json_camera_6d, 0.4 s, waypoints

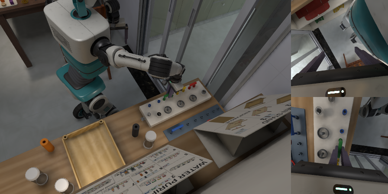R 152 -15 1309, -9 53 84, -47 -77 43, 13. L -195 -348 1297, -8 52 85, -98 13 -17, 128. Base. Camera 1164, 9 -52 -85
{"right": {"position": [0.152, -0.015, 1.309], "rotation": [-0.876, 0.361, -0.320, -0.474, -0.768, 0.430], "gripper": 0.013}, "left": {"position": [-0.195, -0.348, 1.297], "rotation": [0.202, 0.843, -0.498, -0.976, 0.131, -0.173], "gripper": 0.128}, "base": [0.000, 0.000, 0.000]}

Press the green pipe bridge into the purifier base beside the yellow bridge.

{"right": {"position": [0.153, -0.017, 1.307], "rotation": [-0.876, 0.360, -0.320, -0.472, -0.772, 0.426], "gripper": 0.000}, "left": {"position": [-0.192, -0.348, 1.297], "rotation": [0.202, 0.843, -0.498, -0.976, 0.129, -0.176], "gripper": 0.128}, "base": [0.000, 0.000, 0.000]}
